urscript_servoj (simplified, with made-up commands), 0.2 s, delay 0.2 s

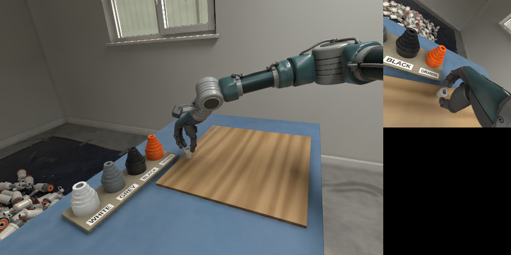R joints 74 77 -85 88 54 -57 60, 561 -504 54, 0 0 -100, 80 -59 0, 34, tips 15 23 124, 24 71 125, 7 71 125, -10 40 66, -22 39 59. Torso joints 637. Base. Camera 376 124 406, 23 -89 -40, -97 -22 -9
servoj([1.2937, 1.3380, -1.4865, 1.5343, 0.9444, -0.9938, 1.0552])
rq_move(166)
set_thumb([0.015, 0.023, 0.124])
set_index([0.024, 0.071, 0.125])
set_middle([0.007, 0.071, 0.125])
set_ring([-0.010, 0.040, 0.066])
set_little([-0.022, 0.039, 0.059])
set_torso([0.637])
set_base([0.000, 0.000, 0.0000])

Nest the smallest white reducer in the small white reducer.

servoj([1.3532, 1.3366, -1.5745, 1.5305, 0.9480, -0.9691, 1.0757])
rq_move(196)
set_thumb([0.015, 0.029, 0.124])
set_index([0.024, 0.067, 0.125])
set_middle([0.006, 0.065, 0.125])
set_little([-0.021, 0.039, 0.059])
set_torso([0.635])
